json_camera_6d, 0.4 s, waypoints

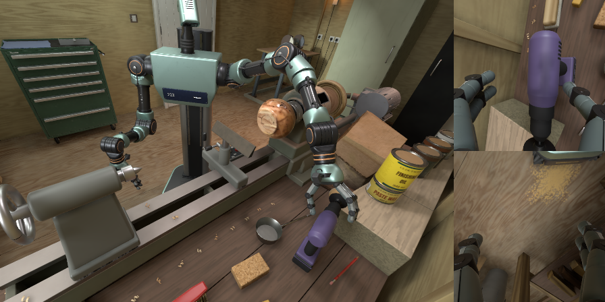R -508 162 1010, -8 80 59, 99 13 -4, 126, tips 0 -75 146, 12 74 147, -12 74 147. L 308 183 599, 12 99 -1, -66 8 75, 93, tips 0 56 146, 12 -55 147, -12 -55 147. Camera 1413, 8 -80 -59
{"right": {"position": [-0.508, 0.162, 1.010], "rotation": [0.109, -0.586, 0.803, 0.991, 0.128, -0.041], "gripper": 0.126, "thumb": [0.000, -0.075, 0.146], "index": [0.012, 0.074, 0.147], "middle": [-0.012, 0.074, 0.147]}, "left": {"position": [0.308, 0.183, 0.599], "rotation": [-0.744, 0.085, -0.662, -0.657, 0.084, 0.749], "gripper": 0.093, "thumb": [0.000, 0.056, 0.146], "index": [0.012, -0.055, 0.147], "middle": [-0.012, -0.055, 0.147]}}

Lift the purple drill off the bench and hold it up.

{"right": {"position": [-0.508, 0.162, 1.010], "rotation": [0.109, -0.585, 0.803, 0.991, 0.127, -0.041], "gripper": 0.126, "thumb": [0.000, -0.075, 0.146], "index": [0.012, 0.074, 0.147], "middle": [-0.012, 0.074, 0.147]}, "left": {"position": [0.300, 0.210, 0.619], "rotation": [-0.744, 0.085, -0.663, -0.657, 0.084, 0.749], "gripper": 0.083, "thumb": [0.000, 0.051, 0.146], "index": [0.012, -0.048, 0.147], "middle": [-0.012, -0.048, 0.147]}}
